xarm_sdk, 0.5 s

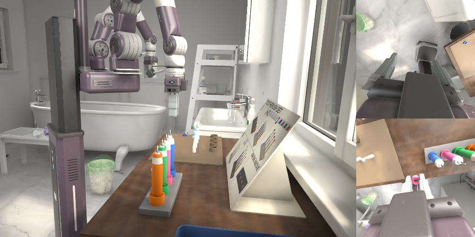R 123 -450 221, 1 1 -100, -68 -74 -1, 23. L 424 282 318, 0 0 -100, 0 -100 0, 94. Base. Camera -372 -1203 370, 56 81 -19, 83 -56 3
right.set_servo_cartesian([123.4, -449.9, 220.7, -179.2, 0.2, -42.6])
right.set_gripper_position(204)
left.set_servo_cartesian([423.9, 282.0, 318.1, 179.9, 0.1, 0.0])
left.set_gripper_position(850)
base.move(0.0, 0.0, 0.0)

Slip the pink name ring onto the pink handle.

right.set_servo_cartesian([47.3, -542.1, 225.0, -179.8, 0.5, -42.7])
right.set_gripper_position(169)
left.set_servo_cartesian([423.7, 281.6, 318.3, 180.0, 0.1, 0.0])
